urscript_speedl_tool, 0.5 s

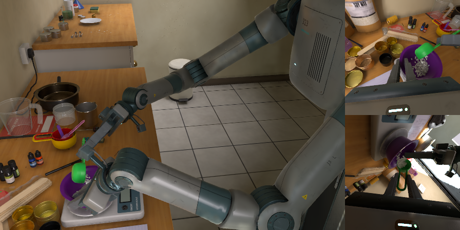R -261 546 717, -52 27 -81, 42 -75 -52, 30. L -259 613 594, -64 70 31, 25 -19 95, 15. Camera 1450, 0 51 86, 100 0 0

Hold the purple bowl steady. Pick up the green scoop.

speedl(in_tool([0.020, 0.019, -0.014, -0.12, -0.16, -0.66]), a=5) # right
rq_move(255) # right
speedl(in_tool([0.000, 0.000, 0.000, 0.00, 0.00, 0.00]), a=5) # left
rq_move(231) # left
